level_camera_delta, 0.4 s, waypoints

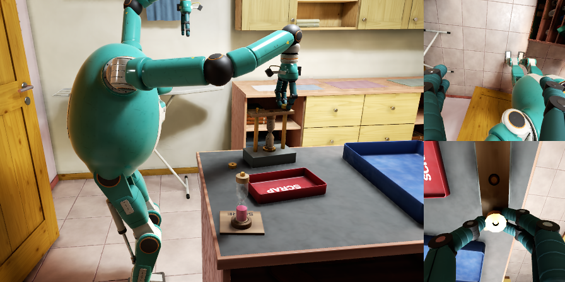R 262 284 1165, 0 100 0, -29 0 96, 19, tips 0 -19 145, 12 18 146, -12 18 146. L -125 58 1737, 0 100 0, 16 0 -99, 126, tips 0 75 145, 12 -74 147, -12 -74 147. Base. Camera 1355, 0 34 94, 100 1 0

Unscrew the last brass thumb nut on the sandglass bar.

R500499500500416500486t500512495i500490497m500491497 L499500501 B500500500
